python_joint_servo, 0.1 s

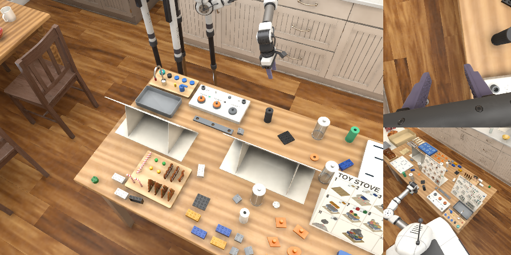R joints -32 110 93 98 88 82 -83, 794 -147 1025, 28 8 -96, 27 -96 0, 58. Torso joints 661. Base. Camera 1278 -1253 2249, -41 39 -82, 77 63 -8
arm.servo_j([-0.550, 1.920, 1.629, 1.709, 1.528, 1.424, -1.440])
arm.gripper.move(0.058)
torso.move(0.661)
base.move(0.000, 0.000, 0.000)

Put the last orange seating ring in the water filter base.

arm.servo_j([-0.549, 1.920, 1.629, 1.708, 1.529, 1.424, -1.440])
base.move(0.056, 0.016, -0.043)
